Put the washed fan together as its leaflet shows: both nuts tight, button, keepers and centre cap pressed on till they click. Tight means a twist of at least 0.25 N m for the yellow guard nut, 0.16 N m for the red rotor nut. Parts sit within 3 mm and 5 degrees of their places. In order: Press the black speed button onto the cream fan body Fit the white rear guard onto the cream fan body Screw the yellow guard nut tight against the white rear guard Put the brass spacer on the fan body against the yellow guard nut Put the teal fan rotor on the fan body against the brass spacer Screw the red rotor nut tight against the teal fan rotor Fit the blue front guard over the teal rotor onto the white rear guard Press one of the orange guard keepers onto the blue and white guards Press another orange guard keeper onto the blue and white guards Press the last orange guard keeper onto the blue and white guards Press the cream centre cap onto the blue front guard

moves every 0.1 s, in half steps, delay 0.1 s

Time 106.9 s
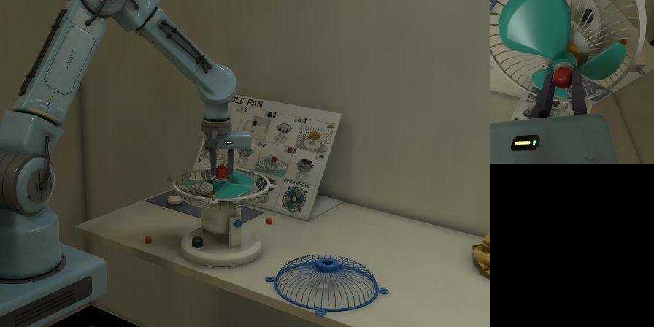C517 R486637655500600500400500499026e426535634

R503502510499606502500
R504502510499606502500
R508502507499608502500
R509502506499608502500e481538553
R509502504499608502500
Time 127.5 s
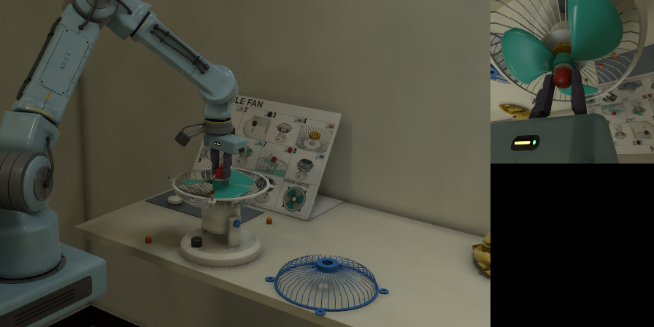C517 R487637658500600500437500578026e420542646

R514500503497604501500
R515500500500604500500
R514500497498606499500e490550548
R513502494498604499500e490554548
R512500492498606499500e494554543
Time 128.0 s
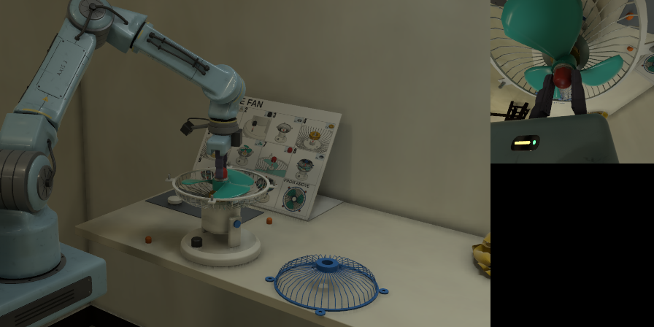C517 R490637659499600500530500596026e416553658

R511500489498606499500e494556541
R509500488498606499500e495558539
R507500488497606501500e499556534
R503500486497608501500e500558532
R501500486497606501500e499558530
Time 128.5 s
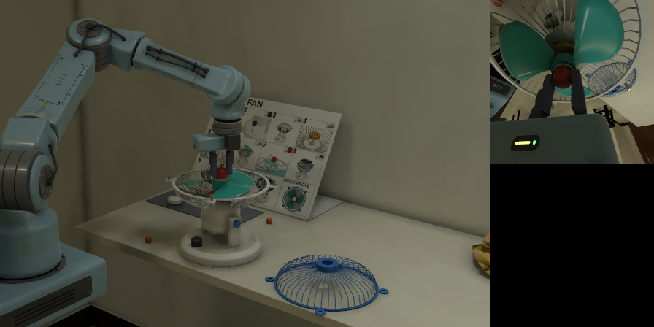C517 R493637656500600500596500527026e414568669

R499500487498600499500e500556526
R498500488500584500500e501546520
R499500491500562500515e503536514
R500500494498532499511
R502500494499510502500
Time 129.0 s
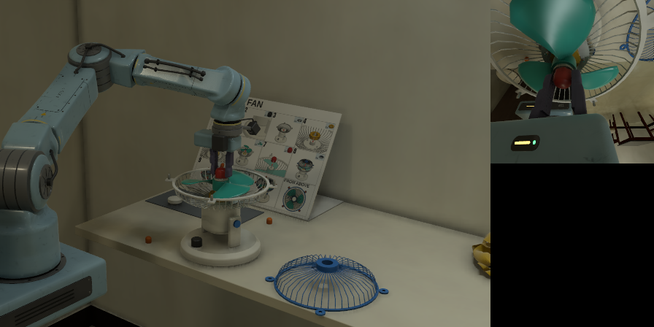C517 R492637654500600500585500447028e414581675

R504502495
R505502498500496500500
R504502501500476500500
R502500505500454500500
R504500510500426500500
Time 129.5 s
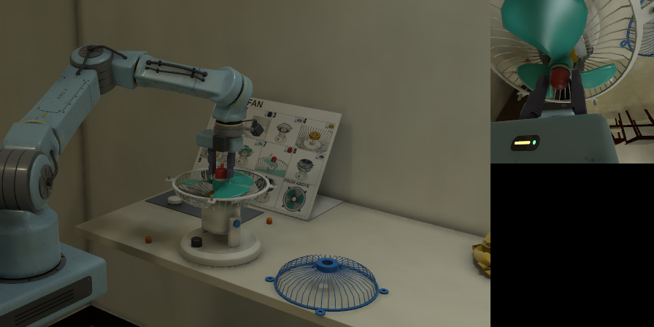C517 R493637653499600500586500449038e415580675

R502500516500404500500
R500498515502396501500e502446473
R499498514502396501500e502450473
R496500516500394500500e501448470
R492500514500396500500e500448468
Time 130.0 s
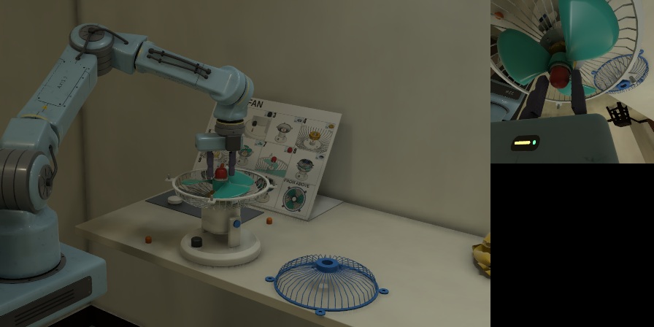C517 R494637657499600500595501532038e416567668

R489498513500396500500e501448464
R486498509500394500500e502448462
R485498505500394500500e505450461
R484500502500396500500e508452458
R485500500502396501500e509456456
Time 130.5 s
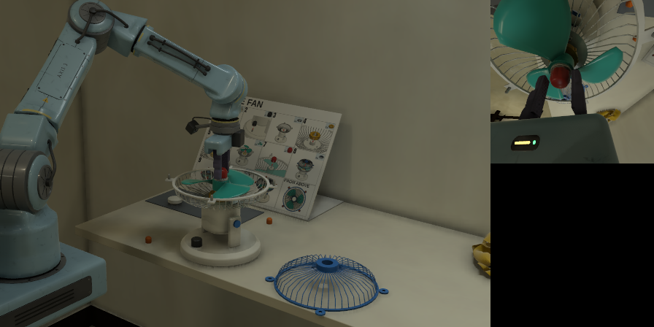C517 R491637659500600500525501597038e417553658

R484500498502394501500
R485500494500394500500
R486498492500396500500
R487498489500396500500
R491500486500396500500e517472457
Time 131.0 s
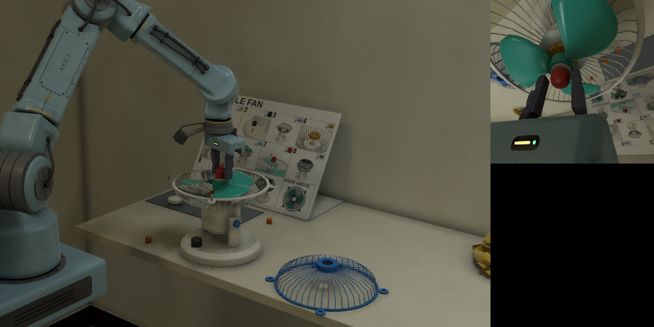C517 R487638659499600500432500574038e420542645

R494500487500396500500e518476460
R497500486502398501500e521478459
R500498483502396501500
R502500484500394500500
R505500487500396500500
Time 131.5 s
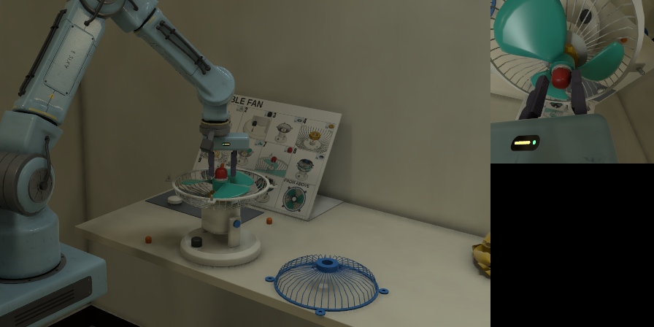C517 R485638654499600500401499484038e426535634

R510500487502396501500
R513498488502396501500e526494467
R513500490502400501500e524496473
R510500496500416500500
R510500497500442500462
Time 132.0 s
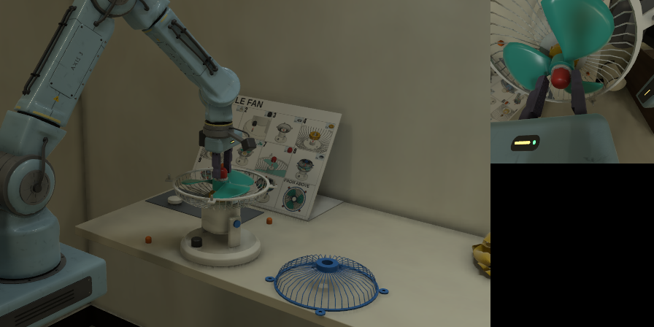C517 R488638651499600500459499409038e434533624

R505500504500468500500
R501500507
R500500504
hold
hold
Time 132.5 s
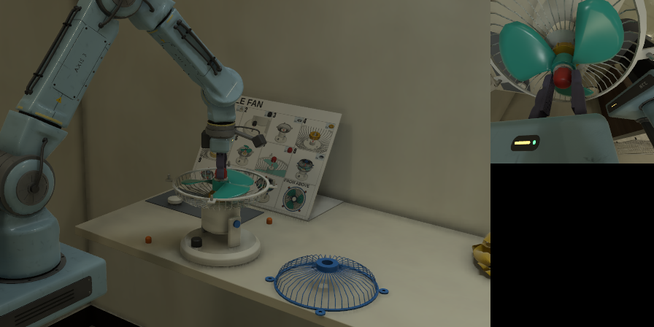C517 R489638652500600499486499401027e436533622

hold
hold
R497500501500524500500
R495500502500550500500
R491500505500578500500
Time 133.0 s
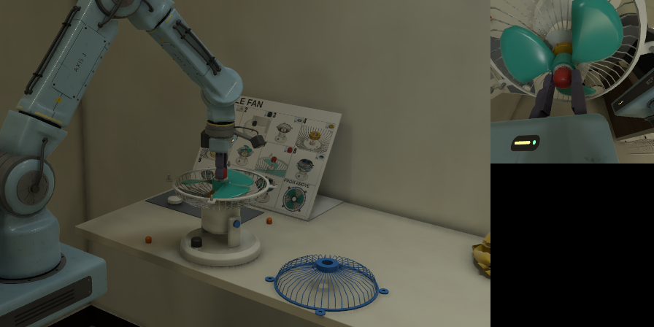C517 R489638652500600499474499404026e435533623

R491500507500600500500
R491500512500612500500e469508539
R493500512500612500500e468512543
R497500514500612500500e472514543
R499500514498616499500
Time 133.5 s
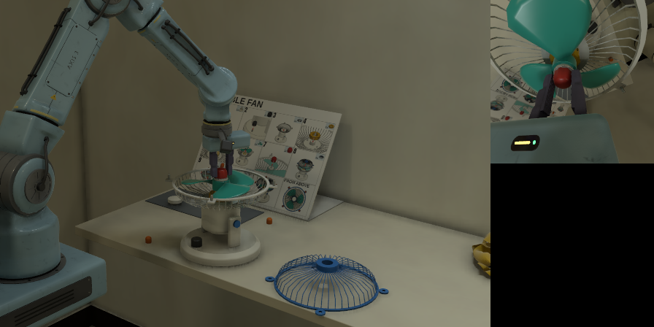C517 R486638654499600500406499465026e429534630

R500500515498614499500
R505500515500612500500
R507500514500614500500e476530551
R510502513498612499500e476536555
R512502509498612499500e479538552
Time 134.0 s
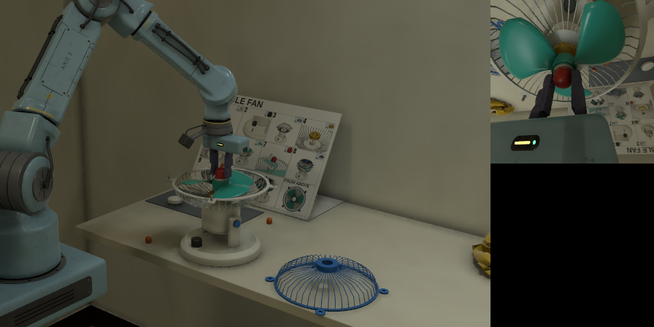C517 R487638657499600500424500565026e422540642

R514502508500612500500e481540553
R516502504498614499500e483546554
R514502501498614499500e486550551
R516502498498614499500e487552549
R515502495498614499500e491558550
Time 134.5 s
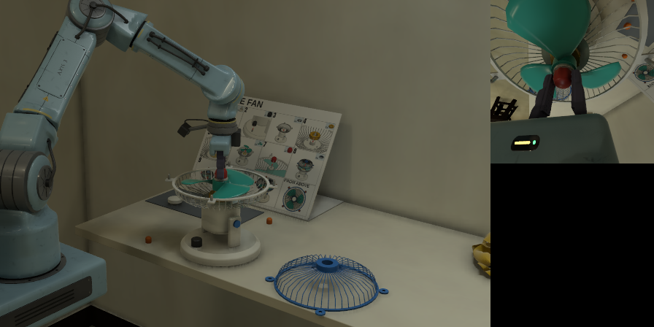C517 R490637659499600500518500598026e417550656

R514502493498614499500e492558546
R513504490498612499500e496560543
R509504488497614501500e497562540
R508504486497612501500e499562536
R503504486498602499500e498558532
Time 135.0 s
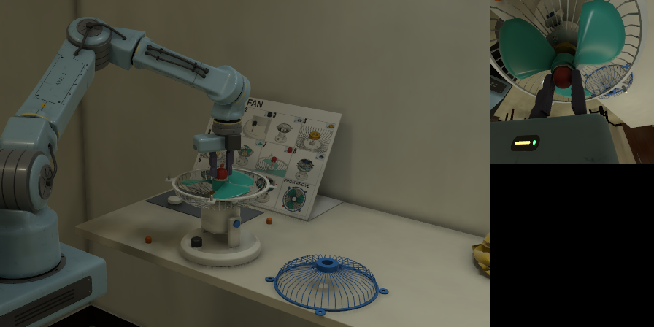C517 R492637657500600500595500532026e415565667

R503502488498592499500e500554528
R500502489498578499500e500546522
R499502491500566500500e500538517
R499502493500550500500
R498502495500540500500
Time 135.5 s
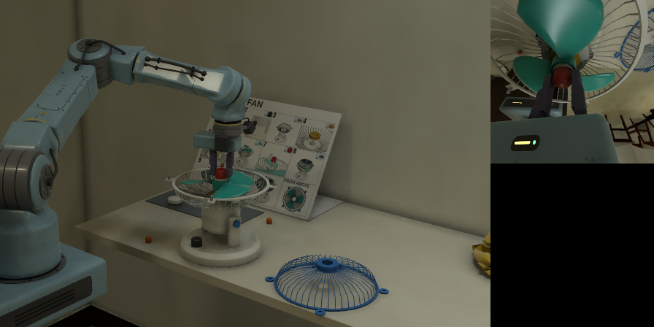C517 R493637654500600500592500461027e414578674

R499502497498530499500
R499502497500522500500
R501502498500512500500
hold
hold
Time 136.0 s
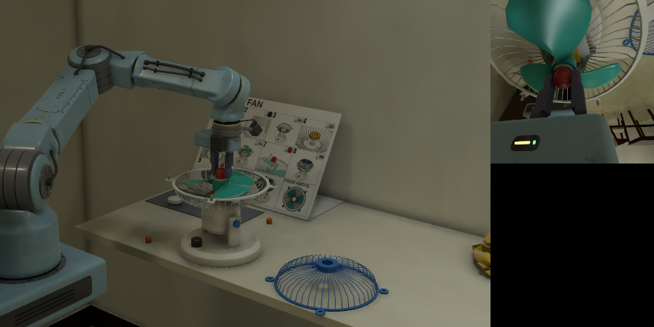C517 R492637654500600500583500444026e414581675

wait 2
R501502498500512500500
R500502496500522500500
R500502496500526500500
R499502497498528499500
R499502497498518499500
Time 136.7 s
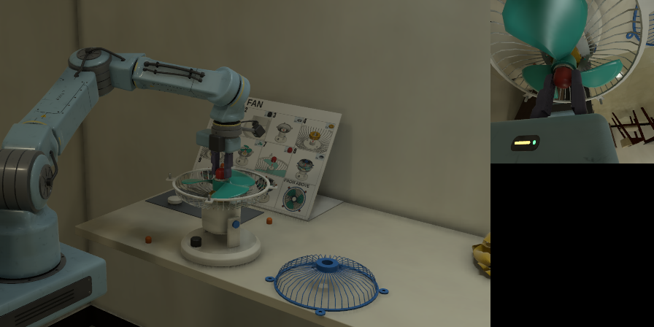C517 R492637653500600500574500433025e414583676

hold
hold
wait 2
R501500496500504500514
R504500495500504500511
R503498497
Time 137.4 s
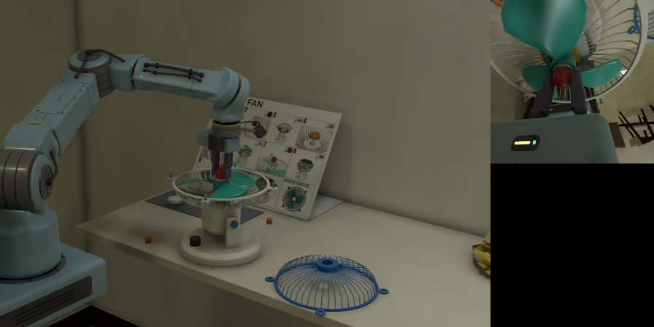C517 R492637653500600501571501429032e414584676

hold
hold
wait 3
R500492500
R500482500498500499500
R501474498
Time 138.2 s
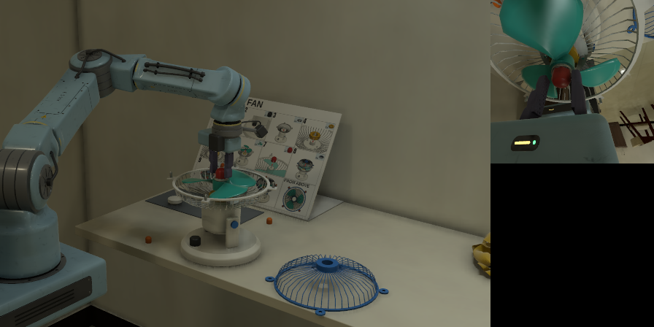C517 R492637653500600500570500429037e414583676

R507474494501498498500
R520476482503498497500
R532480468507498494500e531486487
R549484453511496489500
R562486441514494486527
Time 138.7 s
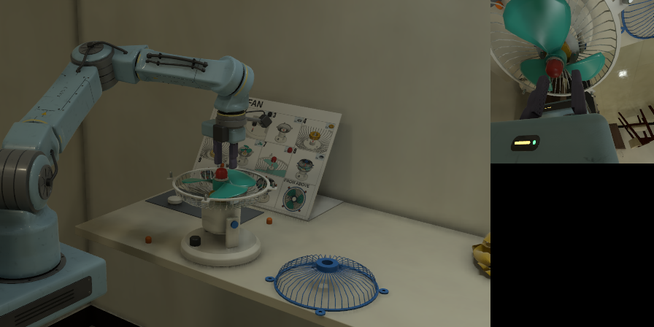C517 R496630649503600502571500430037e417579673

R572496432517494485500
R577506432517494485500
R579518430517494485500e587498459
R576530433517492485500e588508458
R572542438516492487500e587514455
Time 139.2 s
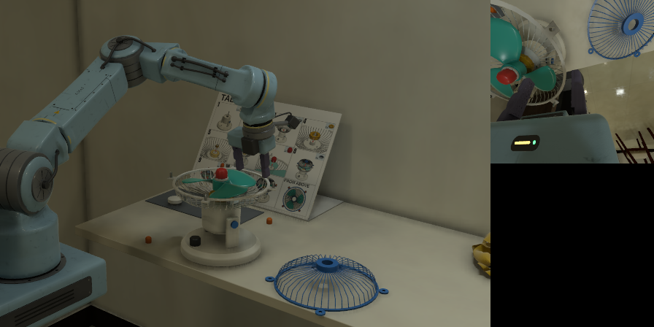C517 R515630631515597517575500434064e437575664

R570550442516492487500e586518450
R567556445516490487500e583524447
R562560447516488487500e581530444
R561566449515488489500
R560568453515488489500
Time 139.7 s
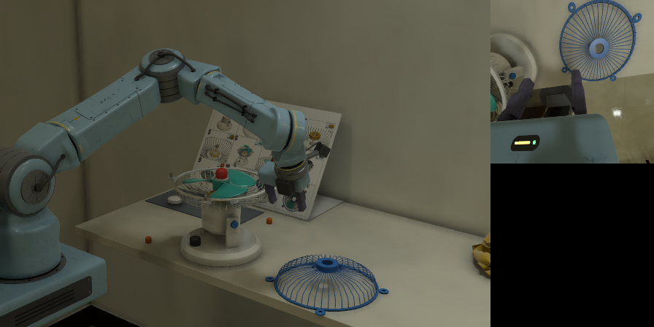C517 R534644615524591533581500441064e460580650

R554562457515490489500
R545554462514490493500
R537544472511492494500
R528534479509494495500
R519520486506496496500e522524477
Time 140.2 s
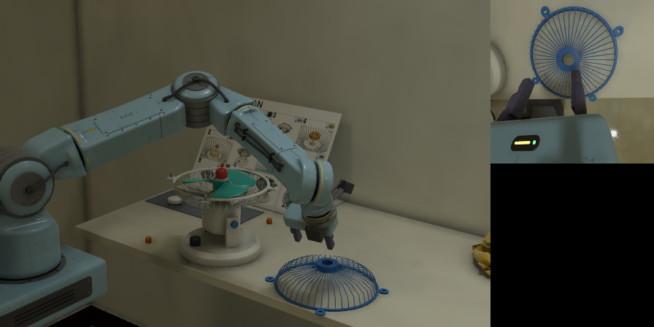C517 R547659604528584546586500449064e477589634

R511512489e514516486
R504506495502498501500e508508490
Re501502496
R500502500500500500500
hold
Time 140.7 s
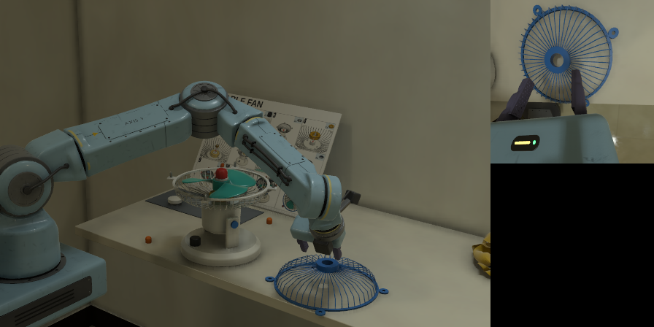C517 R550663602527582549587500451064e481593629

hold
R502506505
R504512510
R510522517
R513530522
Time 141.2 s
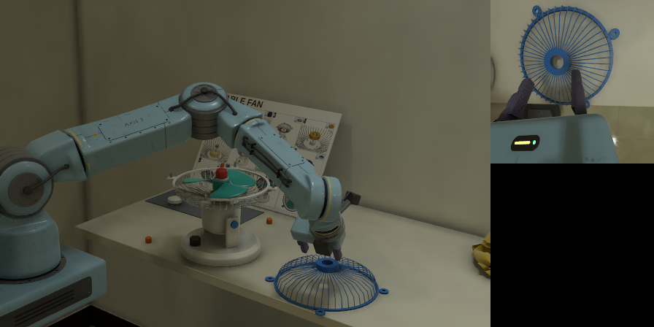C517 R551664603528582549587500451064e481594630

R512532524
R511530522501500498500
R508520512
R505512509500500500490
R499506504
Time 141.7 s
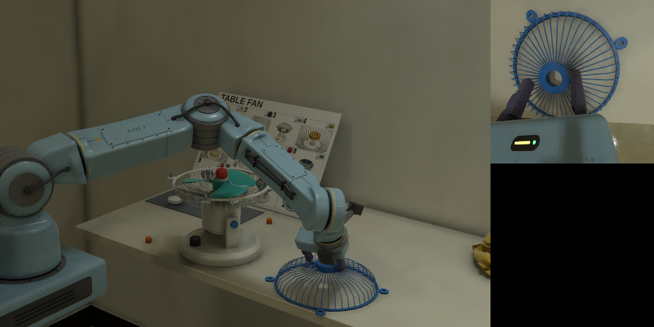C517 R554671608528582550587500451064e481600632

R494502504
hold
hold
hold
R501500498500500500460
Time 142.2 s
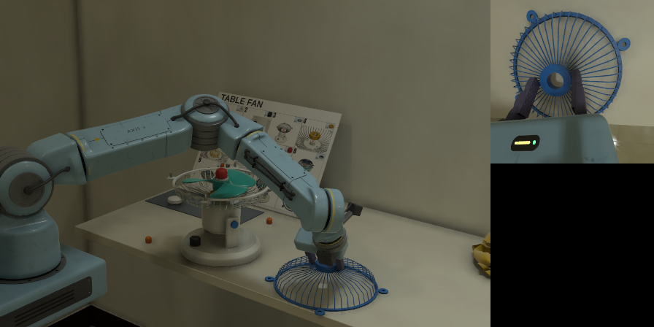C517 R553672609528582549587500451054e481601633

R500500500500500500460
R500500500500500500460
R500500500500500500490
R500500500500500500490
R500500500500500500490
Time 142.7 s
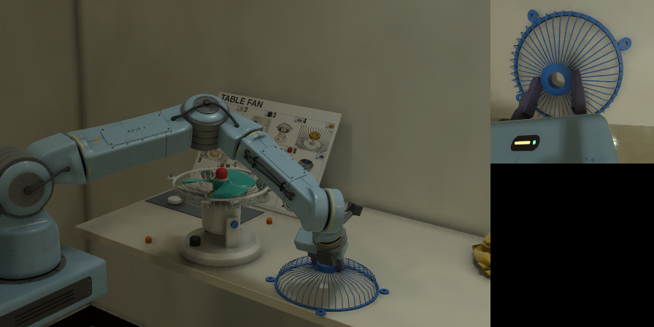C517 R553672609528582549587500451047e481600633

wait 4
R500494500
R500484500
R498466499
R496452500500502500500e491474507
R490444503500504500500
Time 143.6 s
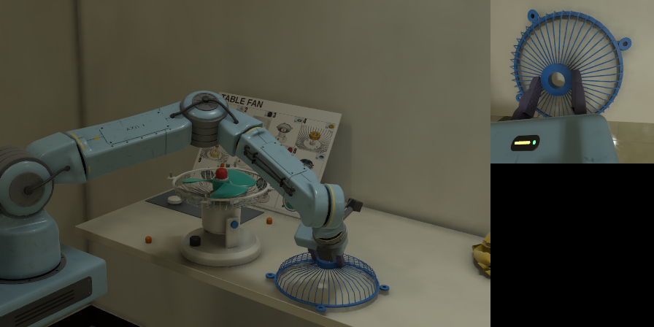C517 R553668609528582549587500451047e480598633

R486442503500504500500
R488448502500504500500
R489460500500504500500
R493472501
R496482500500502500500
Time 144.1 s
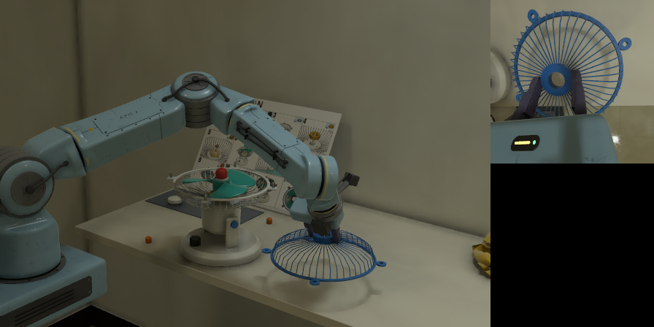C517 R550655609530582548585499448047e476588635

hold
R499498502
hold
hold
R498490499
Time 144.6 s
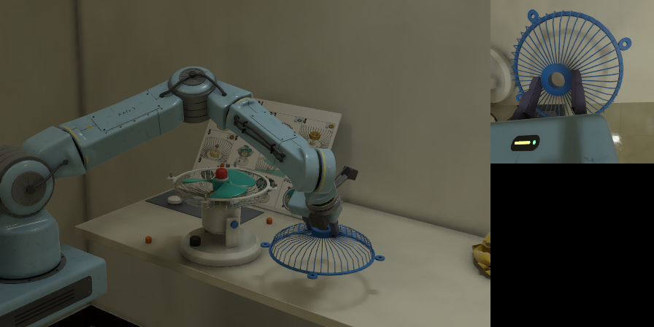C517 R549652610531582548585499447047e475586636

R494480500500502500500
R489460500500504500500
R484442502500506500500e476464512
R474422505500508500500e465452516
R468412509500508500500
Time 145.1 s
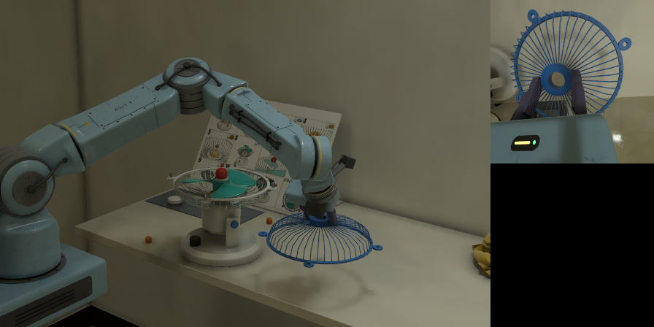C517 R547644610532582547583499444047e471581637

R457412515500508500500
R447416524500508500500
R434428536e426446535
R427444542499502502500
R420458550
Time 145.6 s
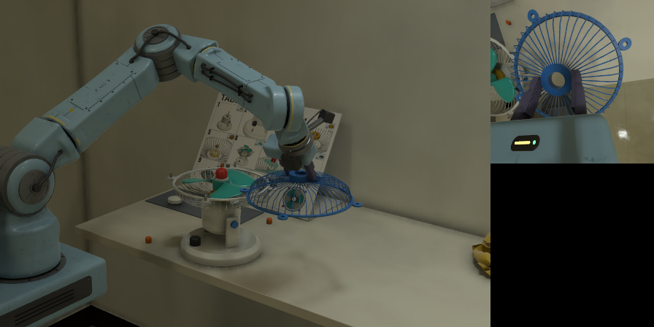C517 R534622615536582545579499439047e455564644

R416470555
R414484558500496500500e408478541
R412492560e408486541
R412504558500494500500e410492537
R414514554500492500500e413498534
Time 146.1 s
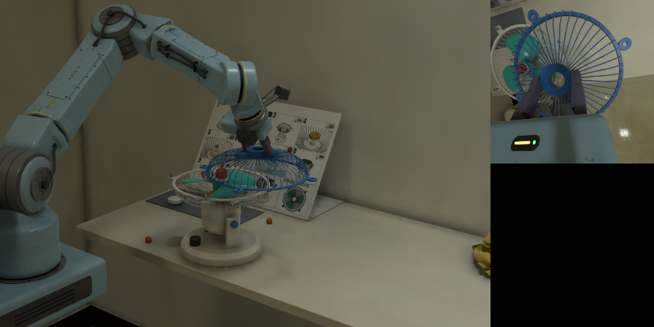C517 R512615629535582545580499440047e431556655

R422520549501492503500e424504530
R434520541501494503500
R449520531500494500500
R458518524500494500500
R472512517
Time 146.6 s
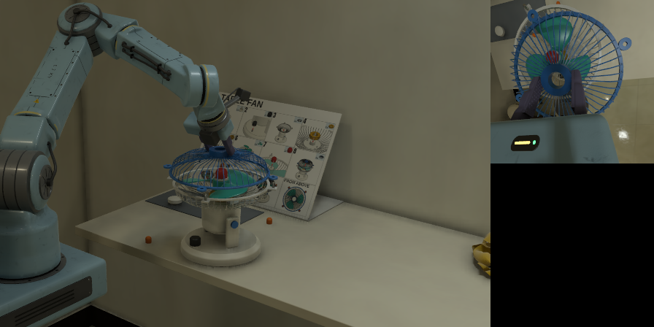C517 R493620642532582548583500445047e412557662

R483508510
hold
hold
hold
hold
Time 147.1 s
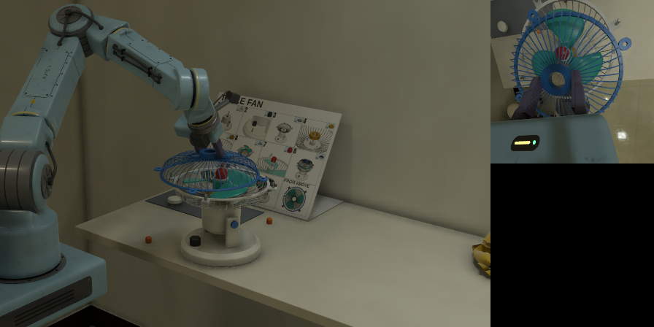C517 R489622644531582548584500446047e408558664

hold
R505500509500498500500
R510500517
R517502526500498500500
R523504533500496500500
R525504536
